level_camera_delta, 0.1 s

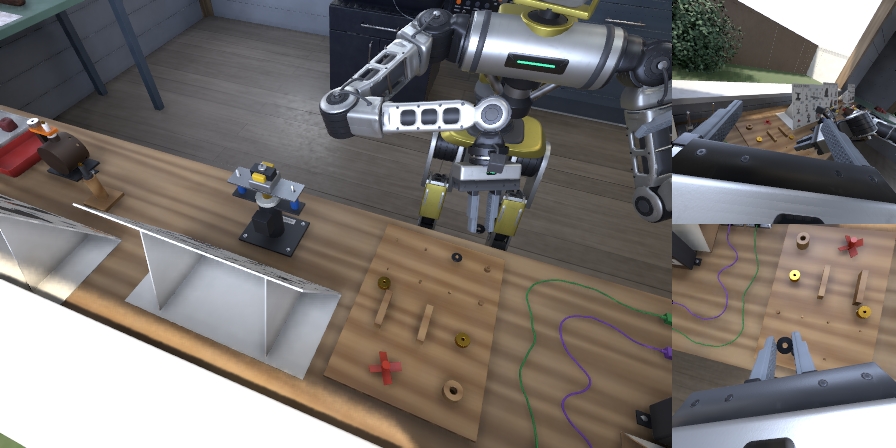R 283 561 459, 2 84 -55, -100 0 -4, 23. L 499 352 418, -91 7 -41, -41 -10 91, 110. Base. Camera 716, 0 77 64, 100 0 0

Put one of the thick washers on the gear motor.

R456475509501510501478 L500500500 B500500500
